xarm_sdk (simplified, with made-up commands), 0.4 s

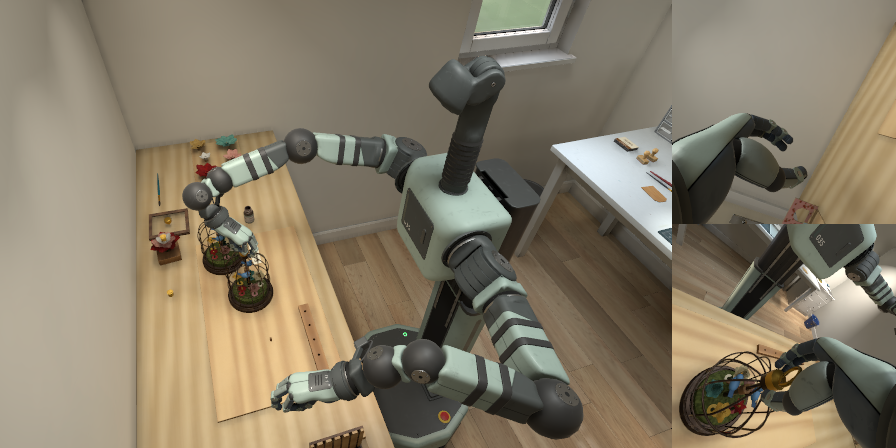R 552 -153 211, 0 0 -100, -81 59 0, 31, tips 13 18 104, 20 61 105, 5 61 105, -9 34 55. L 530 329 303, 42 2 -91, -88 27 -40, 32, tips 12 -17 104, 20 -62 105, 6 -62 105, -8 -33 55. Base. Camera 579 656 1113, -24 -66 -71, -95 30 4
right.set_servo_cartesian([552.3, -152.8, 210.7, -180.0, 0.3, -126.1])
right.set_gripper_position(325)
right.move_thumb(12.8, 17.5, 104.3)
right.move_index(19.7, 61.0, 105.0)
right.move_middle(5.5, 61.0, 105.3)
right.move_ring(-8.7, 34.0, 55.1)
left.set_servo_cartesian([530.5, 328.6, 303.4, -156.5, 7.5, -103.6])
left.set_gripper_position(340)
left.move_thumb(12.4, -17.0, 104.2)
left.move_index(19.8, -61.8, 105.4)
left.move_middle(5.6, -61.9, 105.4)
left.move_ring(-8.4, -33.5, 55.3)
base.move(0.0, 0.0, 0.0)

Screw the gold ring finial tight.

right.set_servo_cartesian([552.5, -152.3, 210.7, -179.9, 0.2, -126.2])
right.set_gripper_position(213)
right.move_thumb(12.8, 22.5, 104.3)
right.move_index(19.7, 56.0, 105.0)
right.move_middle(5.5, 54.3, 105.4)
right.move_ring(-8.7, 34.0, 55.2)
left.set_servo_cartesian([531.0, 329.2, 302.7, -156.5, 7.5, -103.6])
left.set_gripper_position(341)
left.move_thumb(12.5, -16.9, 104.2)
left.move_index(19.8, -61.9, 105.4)
left.move_middle(5.5, -61.8, 105.5)
left.move_ring(-8.4, -33.4, 55.3)
